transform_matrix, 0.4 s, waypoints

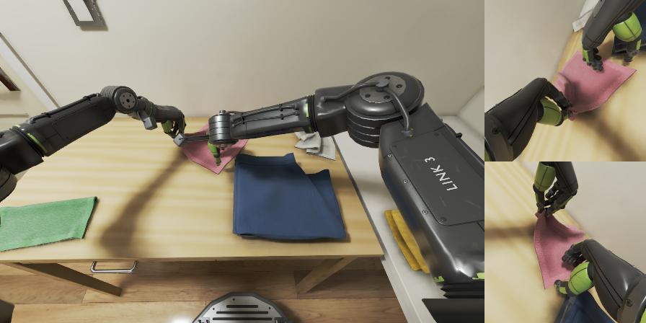R 555 89 855, 2 2 -100, 97 25 2, 45, tips 15 17 124, 21 76 126, 4 77 126, -13 77 122, -28 79 109. L 624 223 880, 8 0 -100, -69 72 -6, 0, tips 14 -37 125, 22 -51 126, 6 -51 126, -12 -47 122, -28 -49 109. Base. Head 0 49. Camera 102 2 1344, 66 0 -75, 0 -100 0
right matrix: -0.251 0.968 0.021 0.555 0.968 0.250 0.017 0.089 0.011 0.025 -1.000 0.855; gripper: 0.045; thumb: 0.015 0.017 0.124; index: 0.021 0.076 0.126; middle: 0.004 0.077 0.126; ring: -0.013 0.077 0.122; little: -0.028 0.079 0.109
left matrix: -0.715 -0.695 0.082 0.624 -0.697 0.717 -0.004 0.223 -0.056 -0.060 -0.997 0.880; gripper: 0.000; thumb: 0.014 -0.037 0.125; index: 0.022 -0.051 0.126; middle: 0.006 -0.051 0.126; ring: -0.012 -0.047 0.122; little: -0.028 -0.049 0.109
base: 0.000 0.000 0.000
head: 0.001 0.852

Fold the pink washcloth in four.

right matrix: -0.249 0.968 0.027 0.553 0.969 0.248 0.018 0.095 0.011 0.030 -0.999 0.841; gripper: 0.044; thumb: 0.015 0.018 0.125; index: 0.021 0.076 0.125; little: -0.028 0.080 0.109
left matrix: -0.714 -0.695 0.082 0.624 -0.698 0.717 -0.003 0.223 -0.056 -0.060 -0.997 0.880; thumb: 0.020 -0.075 0.105; index: 0.018 -0.028 0.115; middle: 0.005 -0.040 0.120
head: -0.015 0.852
